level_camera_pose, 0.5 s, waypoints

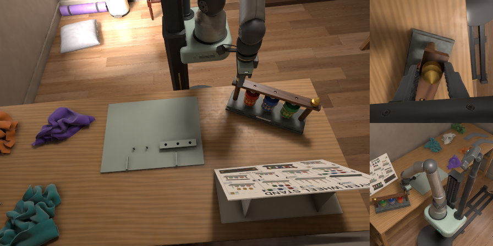R 172 669 539, 0 100 0, 6 0 100, 36. Base. Camera 833, -6 88 47, 100 6 0
R543667385500600500506500600036 B500500500

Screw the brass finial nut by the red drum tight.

R543667385500600500417500555036
